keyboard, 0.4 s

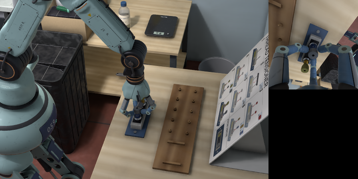R -36 1115 1115, 0 100 -1, -93 1 36, 28, tips 0 -22 132, 20 11 132, -19 11 132. Base. Camera 1182, -3 67 74, 100 4 0

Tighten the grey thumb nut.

> e2 x7 thumb 0 5 0 index -4 -2 0 middle 4 -2 0
